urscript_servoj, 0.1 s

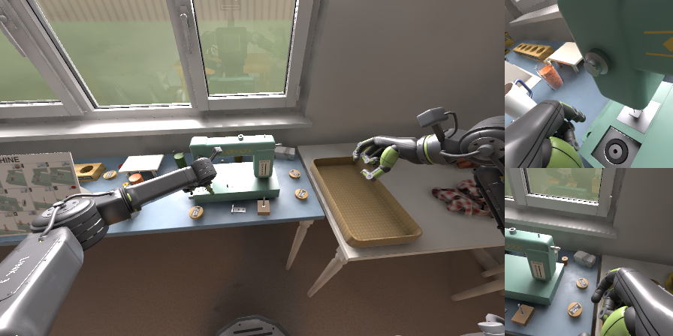R joints 12 65 20 123 -101 84 -132, 417 -328 320, 9 49 -87, 98 -18 0, 25, tips 17 19 106, 16 75 108, 6 43 74, -10 40 66, -21 39 60. L joints 69 23 -85 79 -146 90 -58, 605 151 89, 19 -12 -97, -52 -85 0, 72, tips 15 12 123, 15 -106 123, 6 -43 74, -10 -40 66, -21 -39 59. Torso joints 422. Base. Camera 106 -11 637, 73 -8 -68, -11 -99 0
servoj([0.2013, 1.1262, 0.3502, 2.1533, -1.7556, 1.4614, -2.2970]) # right
rq_move(189) # right
set_thumb([0.017, 0.019, 0.106]) # right
set_index([0.016, 0.075, 0.108]) # right
set_middle([0.006, 0.043, 0.074]) # right
set_ring([-0.010, 0.040, 0.066]) # right
set_little([-0.021, 0.039, 0.060]) # right
servoj([1.2120, 0.3992, -1.4816, 1.3752, -2.5527, 1.5696, -1.0210]) # left
rq_move(65) # left
set_thumb([0.015, 0.012, 0.123]) # left
set_index([0.015, -0.106, 0.123]) # left
set_middle([0.006, -0.043, 0.074]) # left
set_ring([-0.010, -0.040, 0.066]) # left
set_little([-0.021, -0.039, 0.059]) # left
set_torso([0.422])
set_base([0.000, 0.000, 0.0000])

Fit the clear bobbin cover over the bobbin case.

servoj([0.2013, 1.1265, 0.3506, 2.1546, -1.7556, 1.4617, -2.2958]) # right
rq_move(187) # right
set_ring([-0.010, 0.040, 0.065]) # right
servoj([1.2169, 0.4319, -1.4789, 1.4285, -2.5526, 1.5873, -1.0107]) # left
set_thumb([0.016, 0.011, 0.124]) # left
